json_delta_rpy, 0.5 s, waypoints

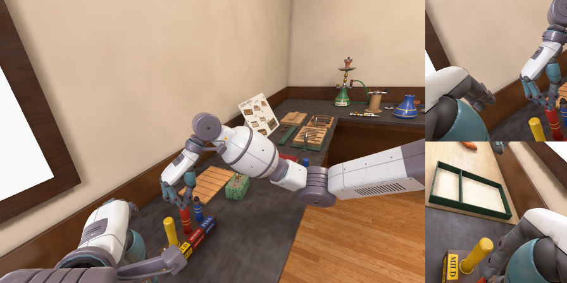R 742 29 174, 0 0 -100, 45 89 0, 0, tips 21 49 152, 33 60 153, 8 62 153. L 644 228 265, 27 -37 -89, -86 32 -40, 119, tips 22 14 152, 30 -130 154, 6 -130 154. Base. Camera 327 346 592, 59 -70 -40, -79 -61 -10

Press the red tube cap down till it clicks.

{"right": {"position": {"x": 1.8, "y": -1.9, "z": 26.0}, "rotation": {"roll": -0.7, "pitch": 0.4, "yaw": -0.1}, "thumb": {"thumb_x": 2.4, "thumb_y": 8.7, "thumb_z": -4.9}, "index": {"index_x": 0.7, "index_y": 7.1, "index_z": 0.9}, "middle": {"middle_x": 0.3, "middle_y": 4.4, "middle_z": -1.2}}, "left": {"position": {"x": 2.5, "y": 0.0, "z": -0.6}, "rotation": {"roll": 0.0, "pitch": 0.1, "yaw": 0.0}}, "base": {"forward": 0.0, "left": -0.1, "turn_left": 0.0}}
